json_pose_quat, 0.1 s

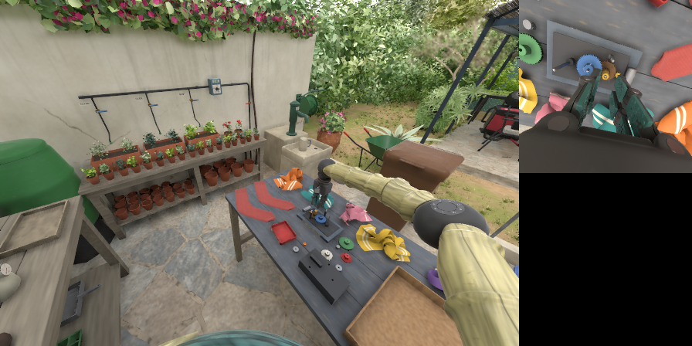R 878 236 136, -1 0 -100, 30 95 0, 26. Base. Camera 120 55 813, 65 51 -56, 62 -78 0
{"arm": {"position": [0.878, 0.236, 0.136], "rotation": [0.002, -0.153, -0.988, 0.001], "gripper": 0.026}, "base": [0.000, 0.000, 0.000]}

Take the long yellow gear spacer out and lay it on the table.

{"arm": {"position": [0.878, 0.236, 0.131], "rotation": [0.001, -0.153, -0.988, 0.002]}}
